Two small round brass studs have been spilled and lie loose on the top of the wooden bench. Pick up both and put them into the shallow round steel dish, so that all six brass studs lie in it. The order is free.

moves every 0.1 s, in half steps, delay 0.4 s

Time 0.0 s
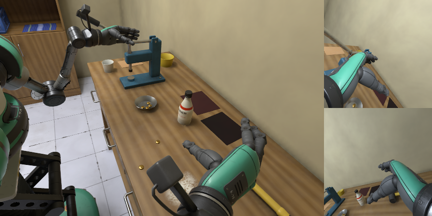C538 R529566315497533594592464516096t515488623i521606624m504606625r487607622l472604602e447615250 L474568454598520495494504400096t515512623i521394624m504394625r487393622l472396602e380632437

hold
Lm500502500
Li498500500m500519499r500511501l500502501
Li496500500m500544485r500542494l502524507
Li495500500m502554462r502563467l506554496
Lm502540457r503550448l507560468
Li498500500m502516470l505537455
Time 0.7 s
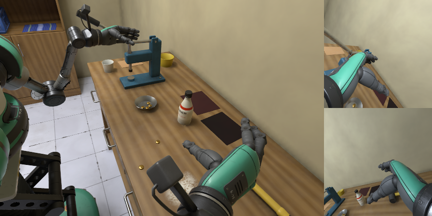C538 R529566315497533594592464516096t515488623i521606624m504606625r487607622l472604602e447615250 L474568454598520495494504400096t515512623i521394624m504396625r487394622l472396602e380632437

Ll501510466
Lm500501494l500500486
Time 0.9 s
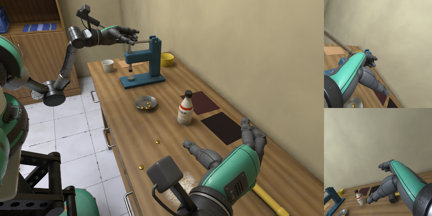C538 R529566315497533594592464516096t515488623i521606624m504606625r487607622l472604602e447615250 L474568454598520495494504400085t515512623i518395624m504429617r487424619l473412608e380632437

Li500501500m500500496r500499495l500499494
L502506494500502502500t500494501i500506501m500500497
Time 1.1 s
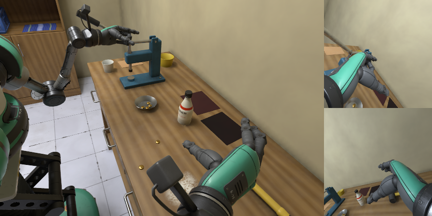C538 R529566315497533594592464516096t515488623i521606624m504606625r487607622l472604602e447615250 L474568454598520495494504400072t515512623i516396624m506455585r490460580l478459585e380632437

L505516484502504506500t500489501i500511501
L509528470504508510500t500488501i500514498
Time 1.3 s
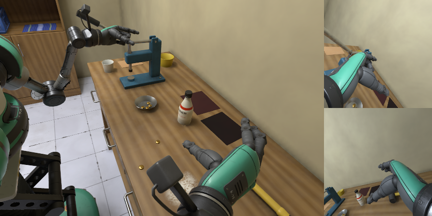C538 R529566315497533594592464516096t515488623i521606624m504606625r487607622l472604602e447615250 L474568454598520495494504400072t515512623i515395624m506456578r490461571l479462564e380632437

L515540457507512516500t500489499i500514492
L518554445509516520500t500489493i500514484
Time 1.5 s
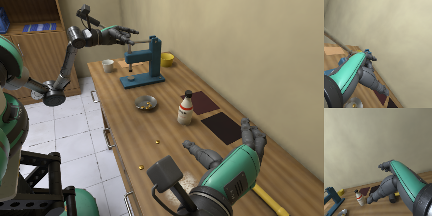C538 R529566315497533594592464516096t515488623i521606624m504606625r487607622l472604602e447615250 L474568454598520495494504400071t515512623i515396624m506456575r490460568l479461561e380632437

L522564435511518524500t500487485i500511486e486502500
L526570429511520526500t500490484i501510491e492500502
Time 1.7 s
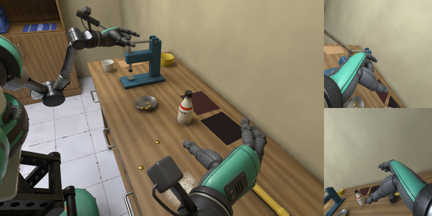C538 R529566315497533594592464516096t515488623i521606624m504606625r487607622l472604602e447615250 L475571452597523493492504400058t515504624i515404625m506456575r490460566l479461560e380632437

L525574427511520528500t501492489i502510497
L527576425511522528500t501489495i501506499
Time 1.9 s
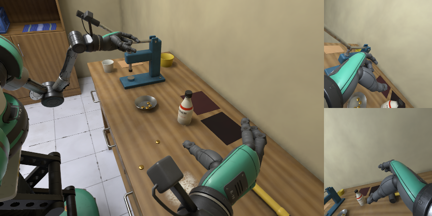C538 R529566315497533594592464516096t515488623i521606624m504606625r487607622l472604602e447615250 L477576446595529489487506401046t515497624i516415619m506456575r490460566l479461560e379633436

L527574425511522528500t500495500i500501500
L527574425511522528500t500496499i501506499m500500498r500500498l500500499
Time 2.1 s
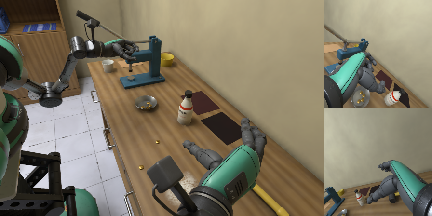C538 R529566315497533594592464516096t515488623i521606624m504606625r487607622l472604602e447615250 L479583439591538484480509403032t516487614i516423609m506456575r490460566l479461560e377633436

L527572423511522528500t500501499i500502500m500500499r500499500e524496493
L527572423511522528500t501499499r500500501e530496493
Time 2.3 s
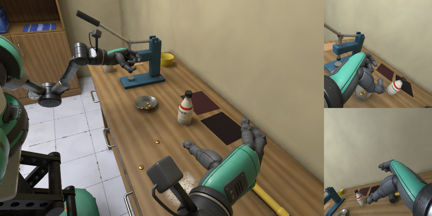C538 R529566315497533594592464516096t515488623i521606624m504606625r487607622l472604602e447615250 L482592431586548480472510405025t516483607i517429607m506456575r490460566l479461560e377634436

L527574425513522528500t500498500i500502500r500500501
L527576425511522528500t501491498i502508497m500500498r500500497l501500498
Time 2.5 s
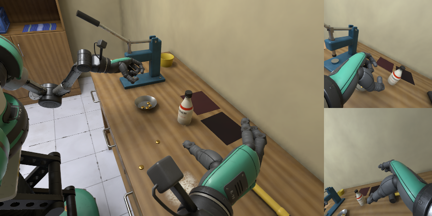C538 R529566315497533594592464516096t515488623i521606624m504606625r487607622l472604602e447615250 L485600423579557475463511408020t516478607i517430607m506456575r490460566l479461560e378634435

L529574425511520528500t500499500i500499500m500500501r500500499l500500501
L528576429511520528500t500500501i499496501r500500501l500500501
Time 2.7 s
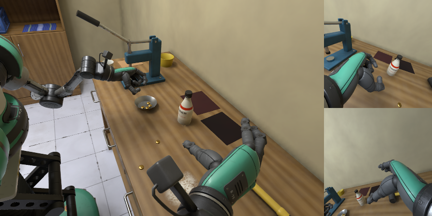C538 R529566315497533594592464516096t515488623i521606624m504606625r487607622l472604602e447615250 L487608415570565472455510411018t516478606i517433607m506456573r490460566l478461559e381634434

L528576435511520526500
L526572445509518522500e533492481
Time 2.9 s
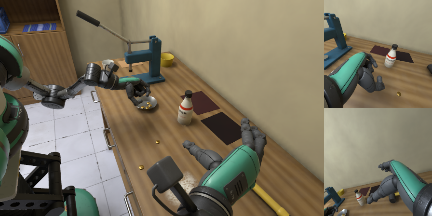C538 R529566315497533594592464516096t515488623i521606624m504606625r487607622l472604602e447615250 L490617407561573470447510416016t517476606i517434607m506456573r490460566l478461559e384634432

L524562457509516518500
L519548471506512514500
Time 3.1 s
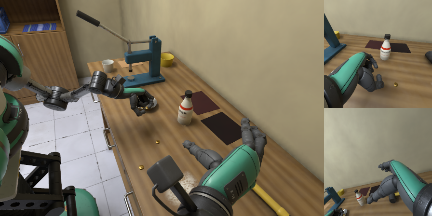C538 R529566315497533594592464516096t515488623i521606624m504606625r487607622l472604602e447615250 L493625399551580469440507420012t517473605i518435606m506456573r490460565l479461559e388634429

L511536482504508512500e518490497
L506518492502504506500e512490508
